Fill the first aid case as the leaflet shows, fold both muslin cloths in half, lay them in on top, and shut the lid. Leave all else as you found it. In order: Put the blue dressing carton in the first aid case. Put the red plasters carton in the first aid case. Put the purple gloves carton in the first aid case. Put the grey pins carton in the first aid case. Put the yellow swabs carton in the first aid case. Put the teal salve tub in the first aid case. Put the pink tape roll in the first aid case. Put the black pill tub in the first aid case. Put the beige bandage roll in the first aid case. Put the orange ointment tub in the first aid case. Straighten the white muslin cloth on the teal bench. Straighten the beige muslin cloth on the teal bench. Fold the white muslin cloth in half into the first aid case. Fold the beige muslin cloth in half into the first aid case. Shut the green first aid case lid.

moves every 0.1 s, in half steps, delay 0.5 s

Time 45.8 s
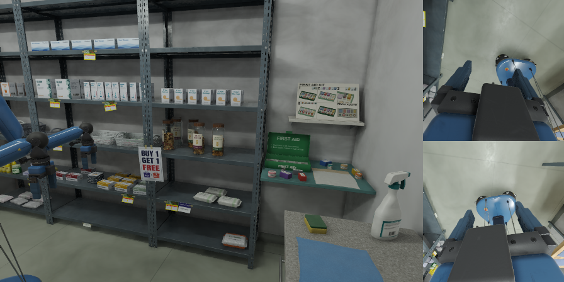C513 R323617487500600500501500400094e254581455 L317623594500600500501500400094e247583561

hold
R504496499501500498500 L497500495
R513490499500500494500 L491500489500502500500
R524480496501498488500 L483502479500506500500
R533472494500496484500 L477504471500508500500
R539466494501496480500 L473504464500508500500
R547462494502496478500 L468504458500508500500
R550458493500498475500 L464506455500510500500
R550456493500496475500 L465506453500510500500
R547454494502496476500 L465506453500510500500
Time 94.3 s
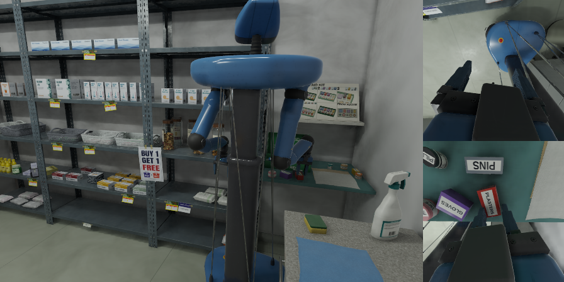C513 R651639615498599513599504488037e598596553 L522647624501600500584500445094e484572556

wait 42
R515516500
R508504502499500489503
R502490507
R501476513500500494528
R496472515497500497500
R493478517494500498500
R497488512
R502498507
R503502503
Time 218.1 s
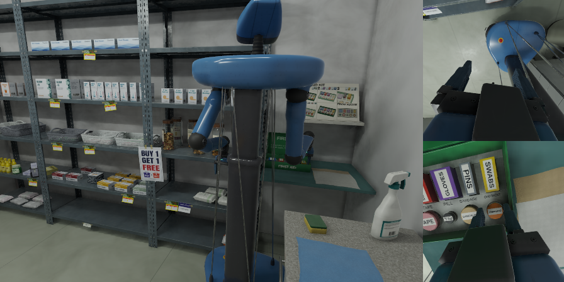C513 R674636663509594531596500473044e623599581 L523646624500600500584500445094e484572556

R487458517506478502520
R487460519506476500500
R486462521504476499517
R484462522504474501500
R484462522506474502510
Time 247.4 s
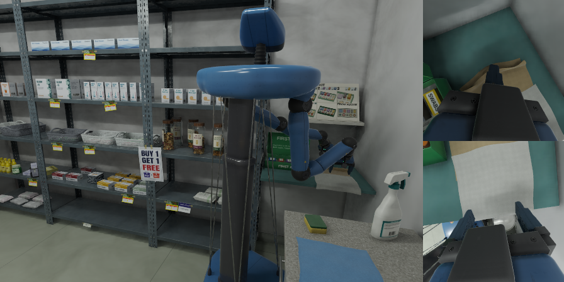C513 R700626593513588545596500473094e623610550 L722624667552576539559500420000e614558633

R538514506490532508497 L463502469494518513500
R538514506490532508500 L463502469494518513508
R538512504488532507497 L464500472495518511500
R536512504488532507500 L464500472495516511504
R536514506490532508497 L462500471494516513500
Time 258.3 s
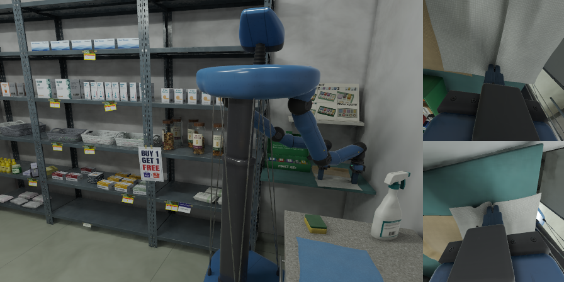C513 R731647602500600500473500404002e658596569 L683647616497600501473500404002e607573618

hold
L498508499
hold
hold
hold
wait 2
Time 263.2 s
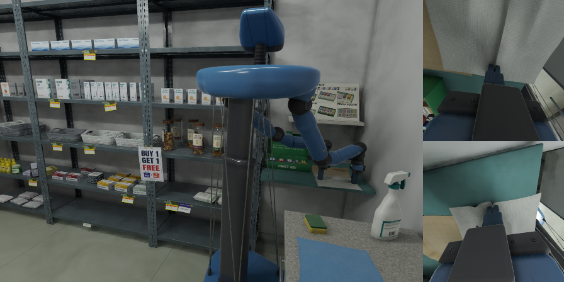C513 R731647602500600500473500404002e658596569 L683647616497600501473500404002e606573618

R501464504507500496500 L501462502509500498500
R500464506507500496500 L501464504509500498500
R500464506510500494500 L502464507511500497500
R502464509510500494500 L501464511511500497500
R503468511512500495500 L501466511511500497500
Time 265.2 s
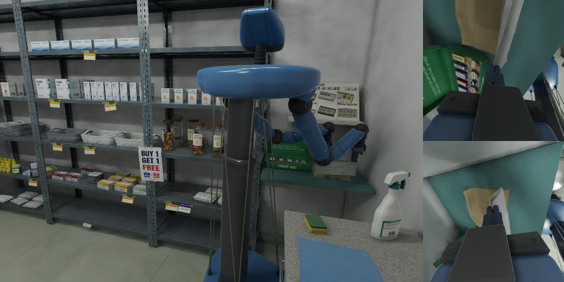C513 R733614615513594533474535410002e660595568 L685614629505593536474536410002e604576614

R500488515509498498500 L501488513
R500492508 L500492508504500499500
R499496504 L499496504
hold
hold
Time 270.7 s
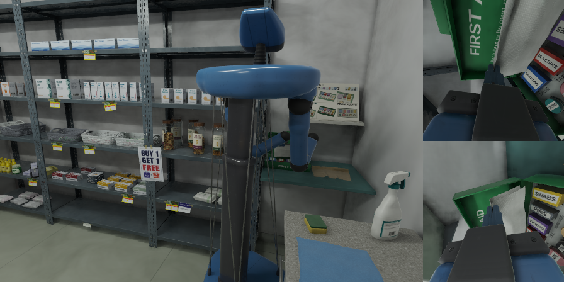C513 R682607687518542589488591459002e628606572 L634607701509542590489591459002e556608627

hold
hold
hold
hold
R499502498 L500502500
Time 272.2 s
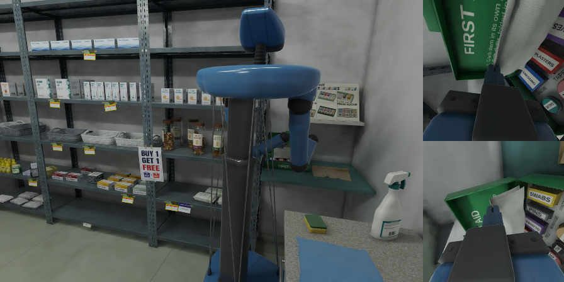C513 R681611686517545588488589457002e628607571 L633611700509545589488589457002e555608627

R495516480493502502500 L493516479493500502500
R494514478494500500500 L494516478491500502500
R494514478494500500500 L494516478492500500500
R494516478493500502500 L493516479494502500500
R494516478493502502500 L493516479493502502500
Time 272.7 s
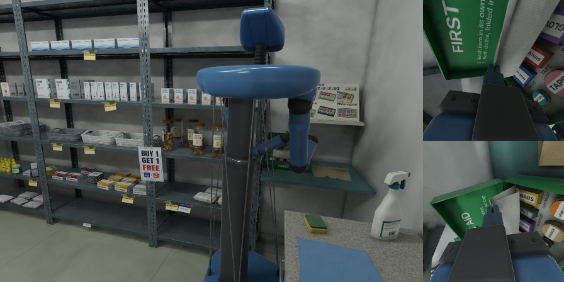C513 R680617682516552584486585450002e627607569 L632616696508551586486586450002e554609626

R494516478492502500500 L494514478493500502500
R493514479492500500500 L494516478493500502500
R495514480493500502500 L493518479491500502500
R495516480493502502500 L495518480491502502500
R495518480491502502500 L495518480491502502500
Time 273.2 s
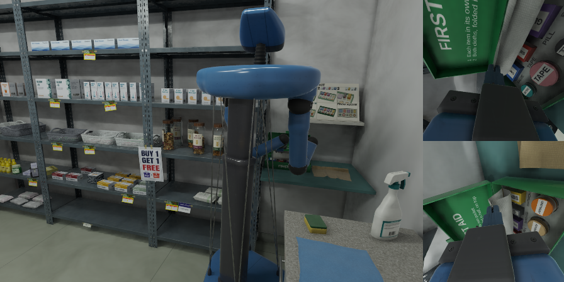C513 R678621676516557580484582445002e625608566 L630620690508557582484582445002e551609625

R495518482489500501500 L495520482491500502500
R495520482489500501500 L495520482491500502500
R495520482491502502500 L495520482491502502500
R495518482491502502500 L494520484489500501500
R496516482491500502500 L494518484489500501500
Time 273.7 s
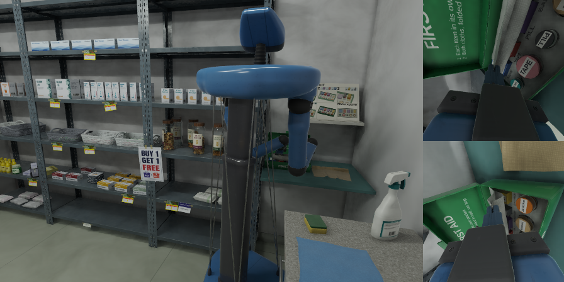C513 R677625671516562576483578440002e623609563 L629625685508562578483578440002e549610624

R496516484491500502500 L496518484491500502500
R495514486491500502500 L495516486493500502500
R497512489491500502500 L497514489493500502500
R498510491493500502500 L496512491493500502500
R498508493496500501500 L498508493496500501500
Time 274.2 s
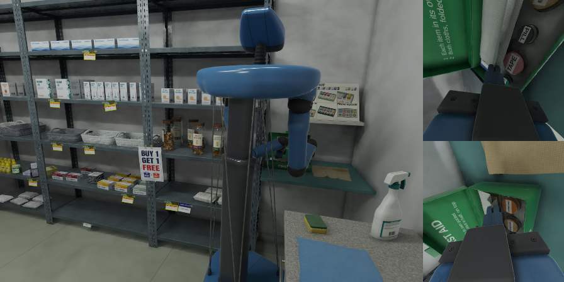C513 R675631666516569570481572433002e622610561 L628630680507569572481572433002e547610623

R500506494 L499506496498500501500
R499502496498500499500
L499500498498500499500
hold
hold
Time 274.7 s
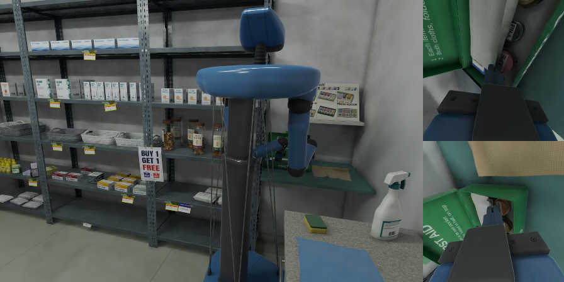C513 R674635663514575565480566428002e621610561 L626635677506574567480566428002e547610623

hold
R501496504500500500510 L501498504500500500508
R502494507500500500518 L502494507500500500518
R502494507 L502494507
R502494507 L502494507
R501494504 L501494504
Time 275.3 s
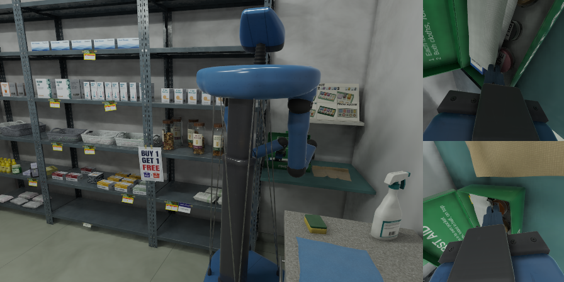C513 R674635662515576564480566427002e621610560 L626635676506575566480565427002e546610623

L500496500
R499496498
R497496495 L499496496
R498494493 L500492494
R498490491 L498488491
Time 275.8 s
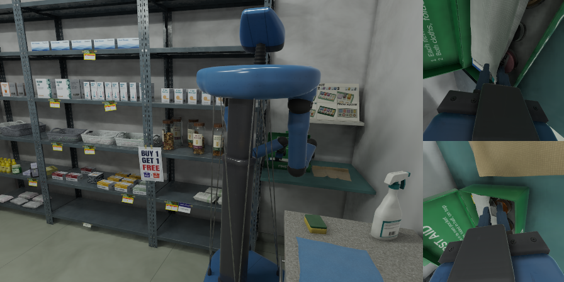C513 R674634663515575564480566427020e622609562 L627634677506575566480565427020e547610623

R499484489 L499484489
R497482487 L499482487
R497480487 L500482485
R497480489 L498480485
R497478489 L497478487
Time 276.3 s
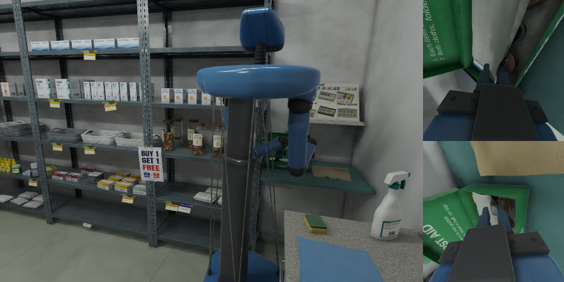C513 R674633663515576564480565427020e622610562 L627633677506575566480565427020e548610623

R497476487 L497476487
R497476487 L499476487
R497478489 L499478487
R498486491 L500486494
L501494498
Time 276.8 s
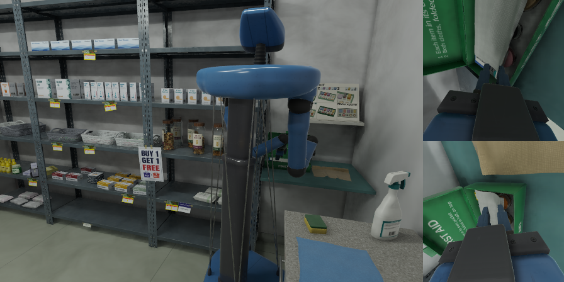C513 R674628660515575564480566427020e621610560 L627628673506575566480565427020e548610623

hold
hold
hold
R507498498 L507498498
R516496496499500502503 L518498496498502499503
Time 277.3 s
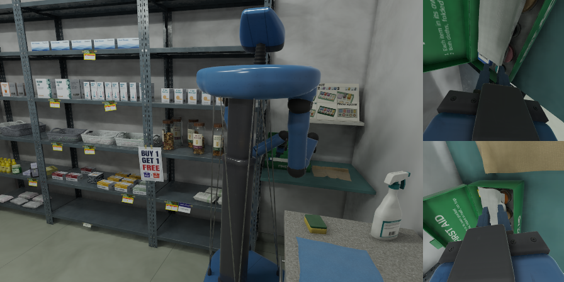C513 R673622656515575564480566427020e621610560 L626623670506575566480565427020e549610622

R527496493498502501500 L528496495
R536496491496502499506 L535494493496502499507
R542494489496500499500 L544494489495502497500
R549494486496500501505 L553494489495504497510
R556492486494502500500 L557492488494504498500
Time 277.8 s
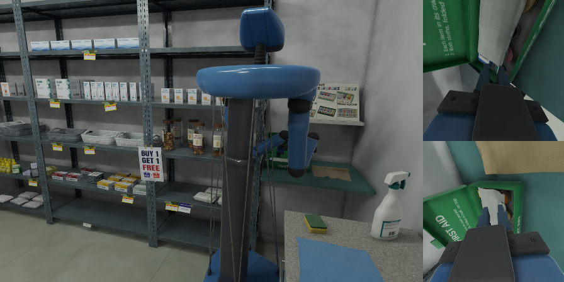C513 R673622656515575564480566427020e621610560 L627622670506575566480565427020e550609623

R558492485492502500503 L561492488492504498504
R560492485489502501500 L564492486490504497500
R562492486489502501504 L563492488488504499504
R564492486487502501500 L563490488486502498500
R561492488487502503504 L561492488484502498504
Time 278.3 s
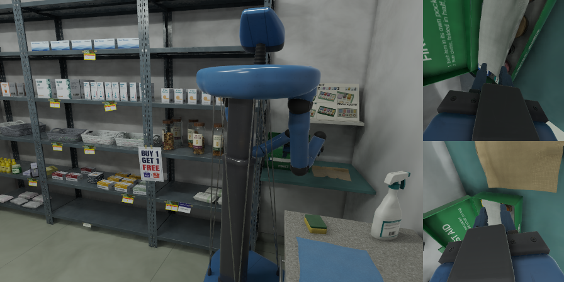C513 R684621653515578561479563425031e626609563 L637621668509577563479563425030e559607623

R561492488484500504500 L561492488484504498500
R561492488482500504504 L563492490482504499504
R561492490481502503500 L561492490480504499500
R558494491481502503504 L558492491479502501504
R555494490479500503500 L554494492479502501500
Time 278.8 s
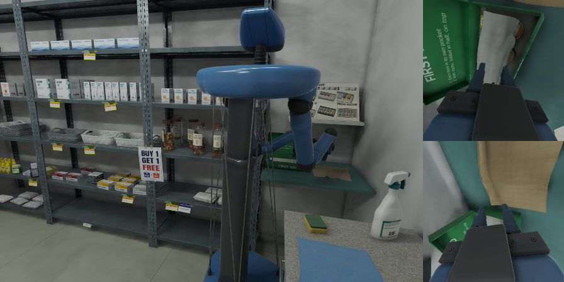C513 R702619649515584552477554419042e638605570 L657619664512584553478555419042e575601625

R552492491478500504500 L552494491477502500500
R548492492480500505500 L548492490477502500500
R544492491478502504503 L546492492477502502503
R542492491478502504500 L541492493479502503500
R539492492478500504500 L539492492479502503500
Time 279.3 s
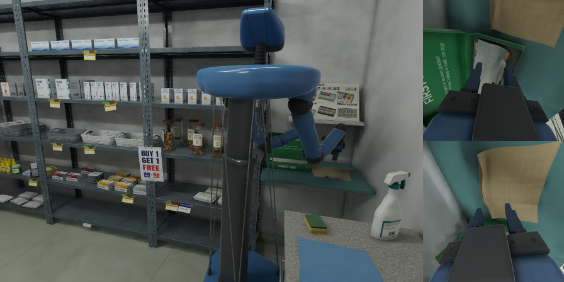C513 R717617646512591539475541412050e652596579 L672617662513591539475541412050e590591628

R535494493481500503500 L533492492479500503500
R528492495482500504500 L529492493481500501500
R524494496483500502500 L524494494483500502500
R520494495485500502500 L520496495485500502500
R516496496489500501500 L515496498489500501500
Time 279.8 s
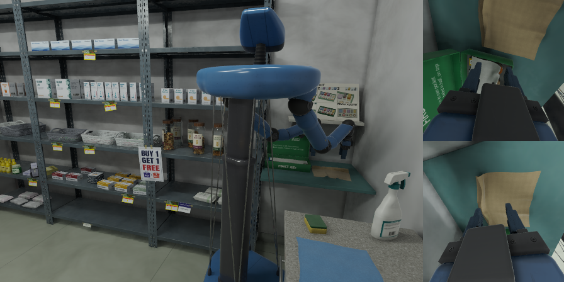C513 R732616644506598517473518406053e665582587 L686615659511598517473519406053e602577634

R511496497494500500500 L511496499494500500500
L505496497496500499500
hold
R498498499500500500500
hold
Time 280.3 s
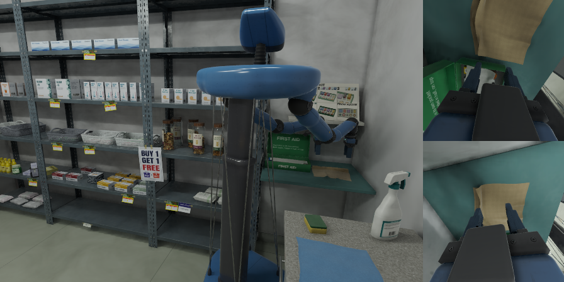C513 R739615642503600502473503404053e673569594 L693614658508600501473504404053e611564639

hold
R500500500 L500500500
L500502500
R501508498e500508500 L500508500e502506501
R500522500e500522500 L500520500e502520501
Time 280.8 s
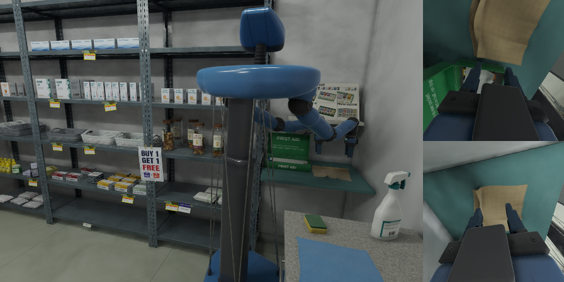C513 R740614642503600499473500404053e675566595 L695614657509600498473500404053e612561640

R500536500e500536500 L500536500e500534500
R500546500e500542500 L500548500e500540500
R500548500e500542500 L500548500e500540500
R500544500e500540500 L500544500e500540500
R498538499e500540500 L498538499e500540500
R498536499e500538500 L498536499e500538500
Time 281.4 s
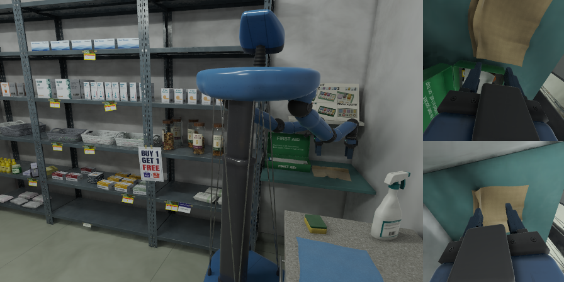C513 R740617642503600499473500404053e675568595 L695616657509600498473500404053e612563640

R498534499e500536500 L498534499e500536500
R500532500e502534501 L500532500e502534501
R500534500e502536501 L500534500e502536501
R500534500e502538501 L500534500e500538500
R500526500e502538501 L498526499e502538501
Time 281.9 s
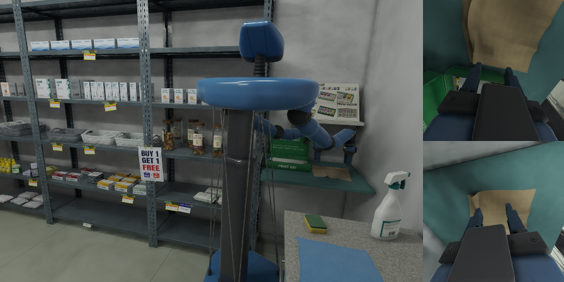C513 R740629642503600499473500404053e675579595 L695629657509600498473500404053e612574640

Re502522501 Le502522501
hold
hold
hold
hold
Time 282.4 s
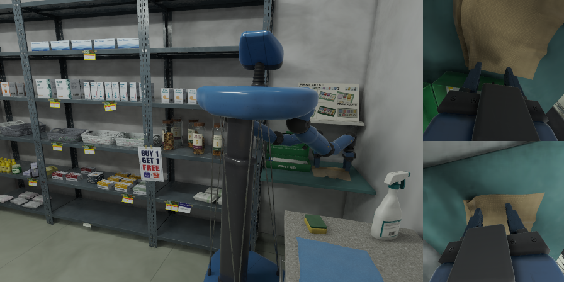C513 R740640642503600499473500404053e675590595 L695640657508600498473500404053e612584640

R500504500500502500500 L500504500
R500506500500504500500 L501506498
R500508500500506500500 L501510498
R500510500500510500497 L501512498500500500497
R500512500500512500500 L500516500
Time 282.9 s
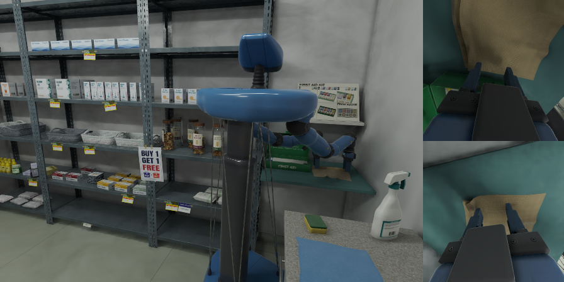C513 R740640642503600499473500404053e675592595 L694640657509600498473500404053e612587640

R500514500500512500500 L500518500
R500514500500510500500 L500516500
R500514500500508500500 L501514498
R500514500 L501510498
R500512500500502500500 L500506500
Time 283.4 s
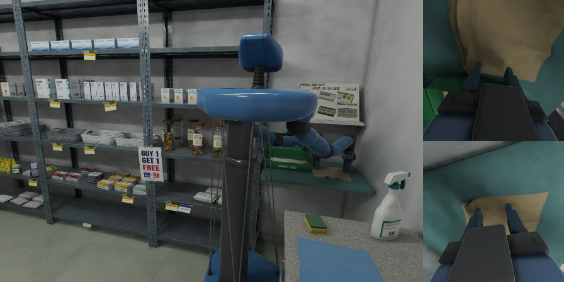C513 R740642642503600499467500406053e675592595 L695643657508600498473500404053e612587640

R500506500
hold
R500500500
hold
hold
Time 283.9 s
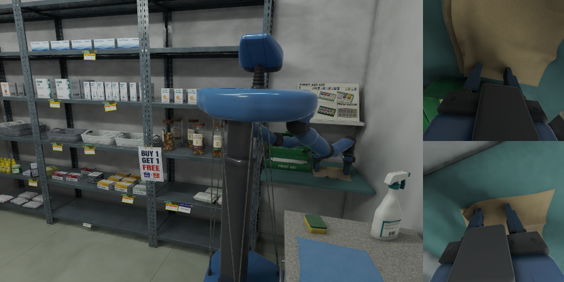C513 R740647642503600499460500408050e675592595 L695647657508600498473500404050e612586639

R498502499 L500504500
R498504499 L500506500
R500506500 L500508500
R500508500 L500510500
hold
R500510500 L500508500
hold
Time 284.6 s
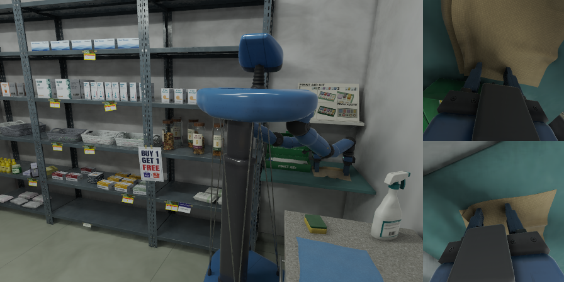C513 R740647642503600499460500409050e675592595 L695647657508600498473500404050e612586640

hold
L500510500
hold
hold
R500508500500500500494 L500510500500502500494
R500510500
L500510500499500502494
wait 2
L500508500500500500497
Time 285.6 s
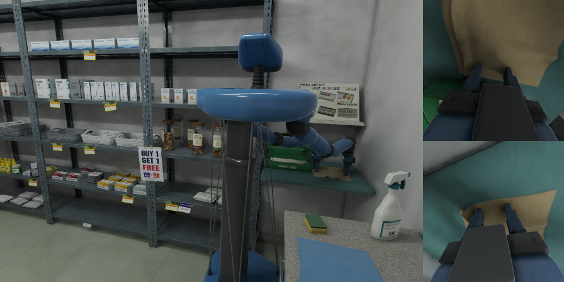C513 R740647642503600499460500409050e675591595 L695647657509600498473500404050e612586640

R500510500500500500493 L500508500500500500493
L500510500
R500508500
hold
hold
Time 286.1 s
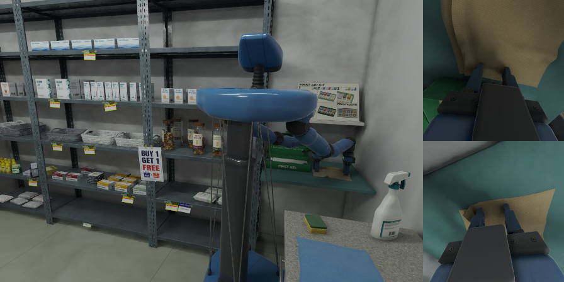C513 R740647642503600499460500408044e675592595 L695647657508600498473500404044e613585640

R500510500 L500508500
R500510500498500499494 L500508500500500500493
L500510500
hold
hold
hold
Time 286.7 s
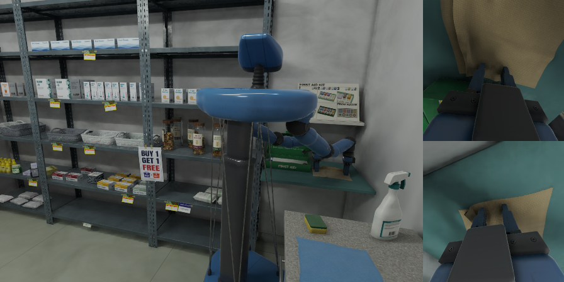C513 R740647642503600499460500408037e675592595 L695647657508600498473500404038e613585640

hold
R502510501499500502493 L499510502500500500493
hold
hold
hold
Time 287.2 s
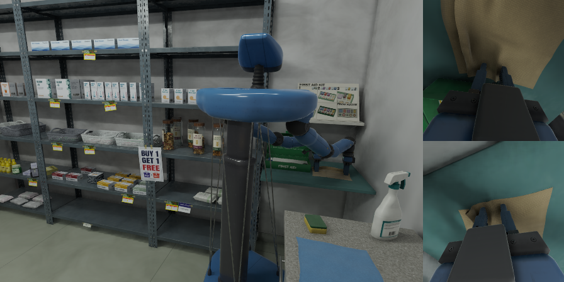C513 R740647642504600499460500408032e675592595 L695647657508600498473500404031e613586640

R500512500500500500493 L501510502500500500494
hold
R499510498 L500510500500500500497
hold
R499512498498500501494 L500510500499500502495
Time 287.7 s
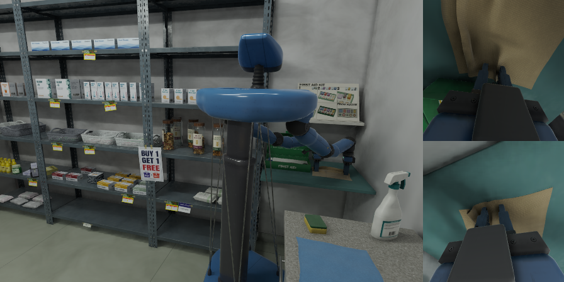C513 R740647642503600499460500408025e675591595 L695647657509600498473500404025e612586640

hold
L501510502500500500500
L501508502
R499512498499500502495 L501508502500500500495
hold
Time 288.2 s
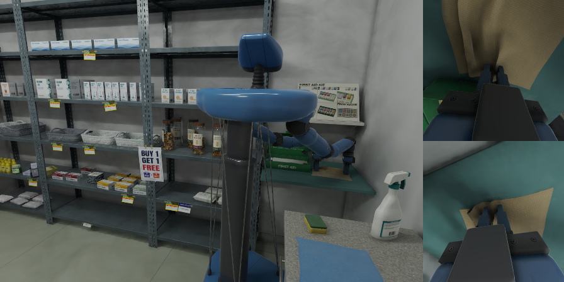C513 R740647643504600499460501408019e675592595 L695647657509600498473500404017e612586640

hold
hold
R501512496498502501495 L501508502500500500495
hold
hold
